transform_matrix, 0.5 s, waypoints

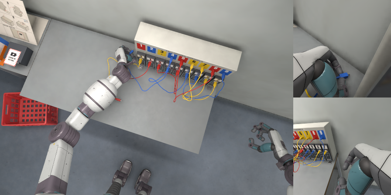R 651 -403 263, -9 59 -80, 100 5 -7, 13, tips 24 35 133, 26 82 135, 9 55 93. L 864 372 -2, 55 -24 -80, -40 -92 0, 2, tips 26 -40 132, 27 -70 135, 9 -54 87. Base. Camera 463 57 1286, 14 7 -99, 43 -90 -1
right matrix: 0.000 0.996 -0.085 0.651 0.804 0.051 0.592 -0.403 0.594 -0.069 -0.801 0.263; gripper: 0.013; thumb: 0.024 0.035 0.133; index: 0.026 0.082 0.135; middle: 0.009 0.055 0.093
left matrix: 0.730 -0.400 0.553 0.864 -0.321 -0.916 -0.239 0.372 0.603 -0.003 -0.798 -0.002; gripper: 0.002; thumb: 0.026 -0.040 0.132; index: 0.027 -0.070 0.135; middle: 0.009 -0.054 0.087
base: 0.000 0.000 0.000

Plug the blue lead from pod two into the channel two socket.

right matrix: 0.000 0.996 -0.086 0.651 0.804 0.051 0.592 -0.403 0.594 -0.069 -0.801 0.262; thumb: 0.024 0.034 0.133; index: 0.025 0.083 0.135; middle: 0.009 0.054 0.092
left matrix: 0.731 -0.400 0.553 0.866 -0.323 -0.916 -0.237 0.373 0.602 -0.006 -0.799 0.008; gripper: 0.000; thumb: 0.025 -0.046 0.131; index: 0.028 -0.066 0.133; middle: 0.009 -0.054 0.080
